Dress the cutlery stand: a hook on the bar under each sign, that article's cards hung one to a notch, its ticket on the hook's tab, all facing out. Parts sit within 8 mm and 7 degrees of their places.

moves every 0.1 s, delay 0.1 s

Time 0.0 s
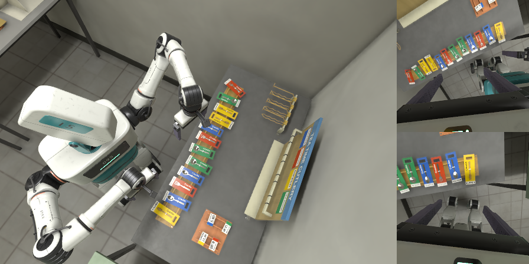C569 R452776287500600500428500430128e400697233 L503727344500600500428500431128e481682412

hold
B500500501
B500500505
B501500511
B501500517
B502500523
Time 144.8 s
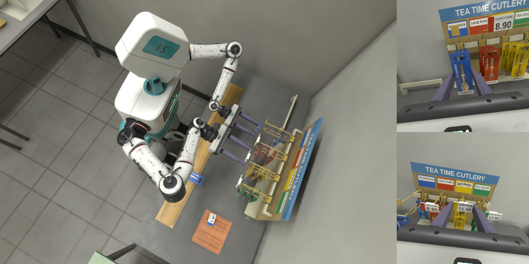C569 R569746316586523454453499412060e487710278 L595785364588515454454500411055e558736455

R505504497500499500500
R503504498e500500501
R501505500e501499501
R501506500
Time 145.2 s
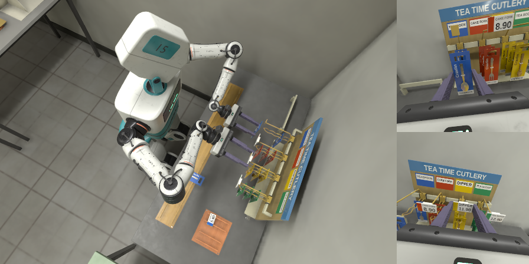C569 R571748314586523455454499411060e487712278 L595784364588515454454500411055e558735455

R501508500
R501508500
R500507500
R500506499
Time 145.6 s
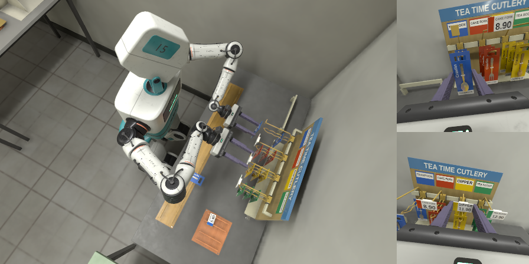C569 R572751315586523455454499411060e488713278 L595785364588515454454500411055e558735455

R500504499
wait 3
R501500500500500500514
hold
hold
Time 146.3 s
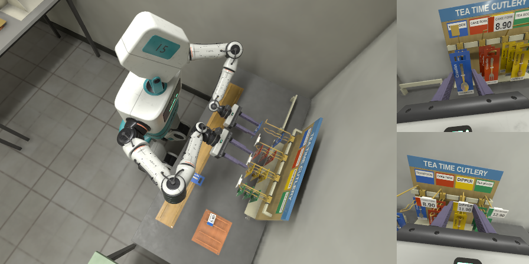C569 R571753314586523455454499411060e488714278 L595785364588515454454500411055e558735455

hold
hold
hold
hold
hold
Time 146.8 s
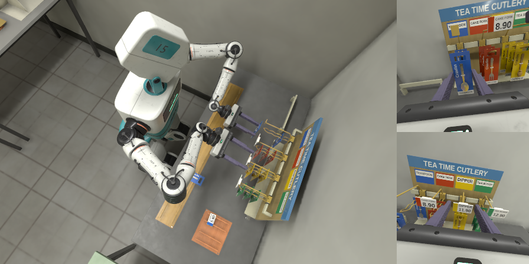C569 R572753314586523455454499411074e488714278 L595785364588515454454500411055e558735455

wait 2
R498500501
R496500502
R492501504502500503500
R487502506503500506500
R481506506504500509500e495493499
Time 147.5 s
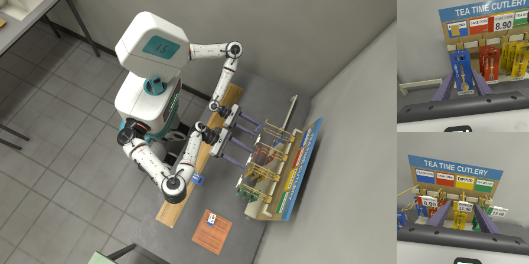C569 R570753315586525455454500411074e488714278 L595785364588515454454500411055e558735455

R478512505506501513500
R476518502508501515493
R475524498509500516500
R474528496508500517500
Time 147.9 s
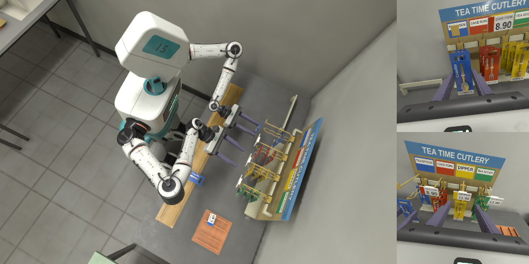C569 R561758317580543458453500412074e485712276 L595785364588515454454500411055e558735455

R474529495508500517500e483505486
R474530494508500517500e482506486
R474530494509500517500e482508486
R474529494509500517500
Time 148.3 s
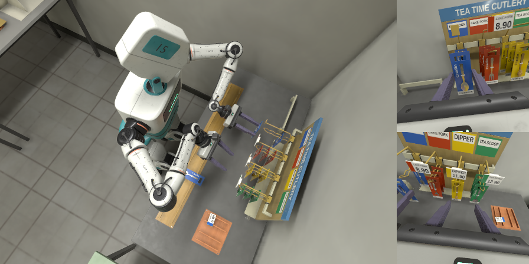C569 R549771315566567465454499411074e477715270 L595785364588515454454500411055e558736455

R474529494508500517500
R473529494508500516500
R473529494508500516500
R473528495508500517500
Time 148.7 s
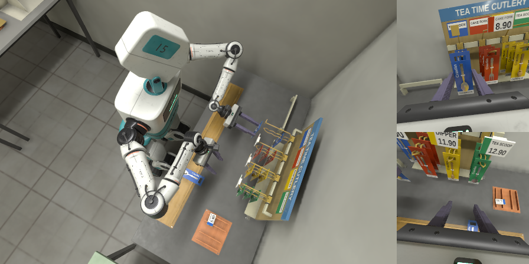C569 R537783313547585475454500411067e470720264 L595785364588515454454500411055e558735455

R472527495508501517500
R472527495509501517500
R472527494509500517500
R473526494508500517500
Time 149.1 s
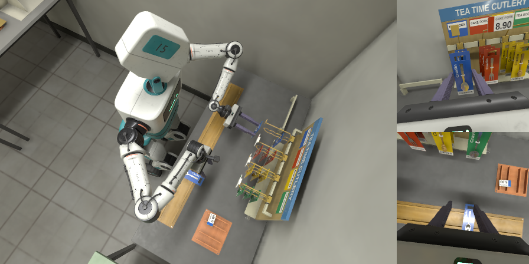C569 R525796311524596487454500411067e463726260 L595785364588515454454500411055e558735455

R473526495508500516500e490508496
R474524495507500515500
R477521496507500514500
R481516497505500511500
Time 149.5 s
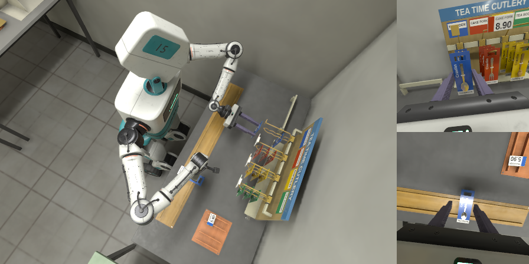C569 R513807309500600500454500411067e458730258 L595785364588515454454500411055e558735455

R488511497503500507500
R494506498502500504500
hold
hold
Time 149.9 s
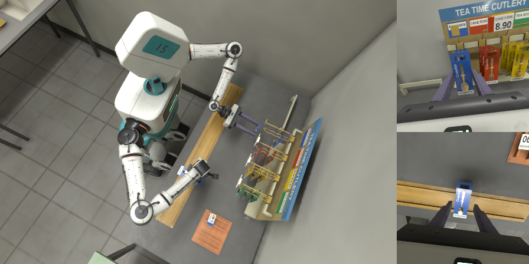C569 R507812308488599506454500411067e457733258 L595785364588515454454500411055e558735455

hold
R499507501 L507499497
R498515501 L514499493
R498520501499501500500 L518501491500501499500
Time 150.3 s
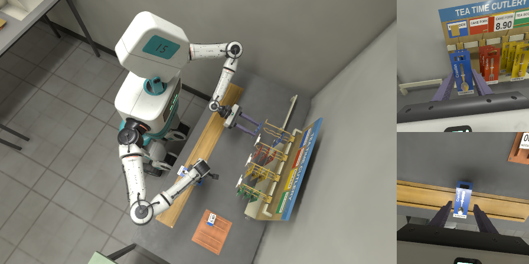C569 R507814308488599506454500411067e457733258 L596784363588515454454500411055e558735455

R499521501 L519504491e501499495
R500519501 L519506491
R500515500500500500485 L518506490
R499510499 L518501491
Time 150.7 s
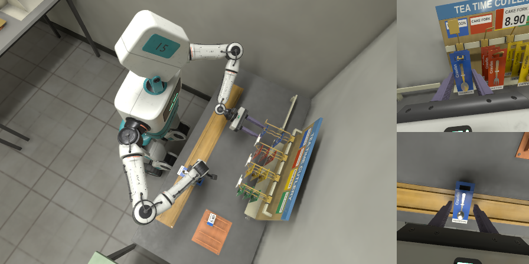C569 R507822308488599506453499412067e459736258 L604786359587514454453500412055e558736452

R500504500 L518495491
R500501500 L518497491e500497493
Re499501499 L516504492500500501519e501500491
L510506495e501503494
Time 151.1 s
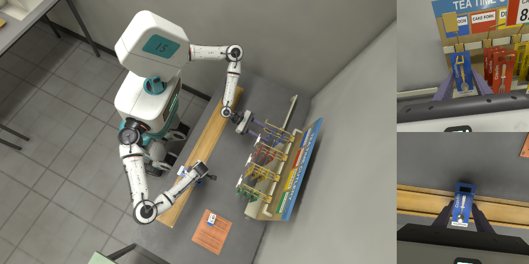C569 R506825308487599506453499412054e459738258 L612786355587514454453500412055e558736449

L503504498e501503497
Le500503500
hold
R501497500
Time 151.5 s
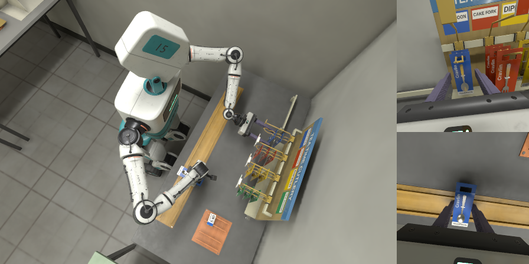C569 R506825308487599506453499412054e459738258 L615788354587515454453500412074e559737448

R502493500500500499500
R506488500499500496500 L495500503500500501500
R512484502497500494500 L488500507501500503500
R521480506495500491500 L479499513503500506500e499486512
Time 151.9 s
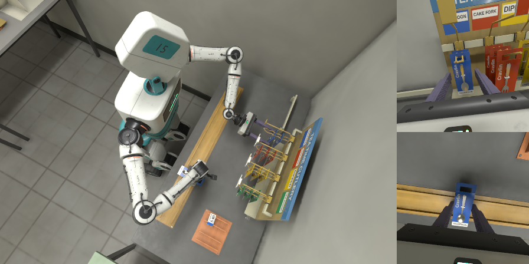C569 R508822308490599505453500412054e459737258 L614788354587515454453500412074e559737449

R529478509493500487500 L474498520505500508500e497481517
R535479512492500485500e521490508 L476496529505499510500e495478526
R538480514492500484500e525488511 L481496538506499512500e491476538
R541478516492499484500 L492491546507500512500
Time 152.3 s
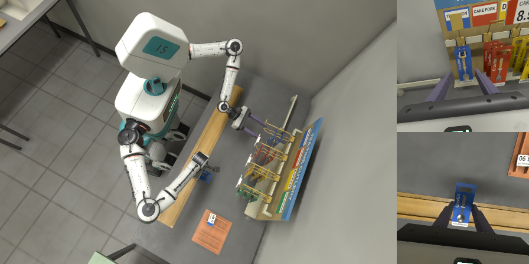C569 R519813312507600495453499412054e465733260 L604787363585528455454500411074e557730457

R539480516492499484500 L501492552507500513500e477484560
R539481517492500483500 L506489554506499513500e472489559
R538482519492500483500 L506489554506499513540e468493555
R536483523492500484500 L506489553506499513540e466495550
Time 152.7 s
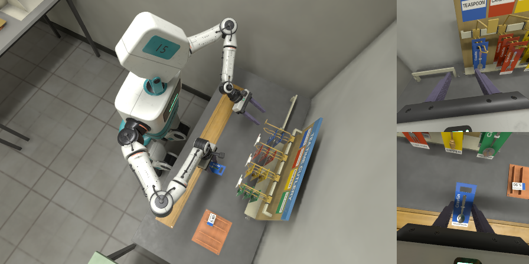C569 R537804318531593483453499412054e478728267 L603783385578548460454500411074e549722481

R534485526492500484500 L506489552506500512540e467501541
R533487529492499483500 L506490548506500511540e472503531
R532489530492499483500 L504492541505499510538e478505523
R532488530492500484500 L502495529504500507500e486501512
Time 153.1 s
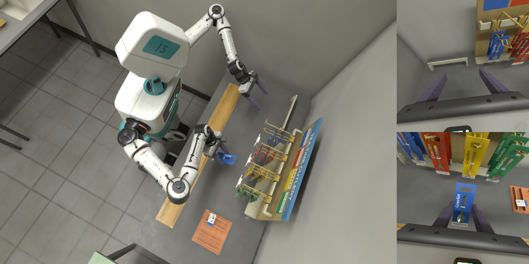C569 R553797330553580471453499411054e494726279 L606778407568564465454500411112e535722500

R532487531492500484500 L501497518503500505500e492500507
R531487531492499484500 L501499508
R531487531492499483500 L500501502
R531488530492500483500e519505546
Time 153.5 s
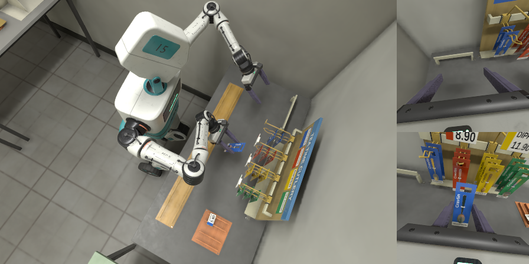C569 R567792343570561463454499411054e508727298 L607776416563570467454499411128e530723505

R531487531492500484500e516506548
R532488529492499484500e512509546 L500500500
R533491526492499484500e508510542
R532494521493499485500e505511538
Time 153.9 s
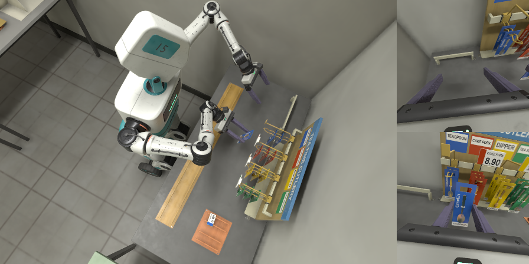C569 R581786356582536456453499412054e515730319 L607776416563570468455500411128e530722504

R529495517494499488500e503513532
R521498511496499492500e501513518
R513500506497499495500e501513508
R506500502
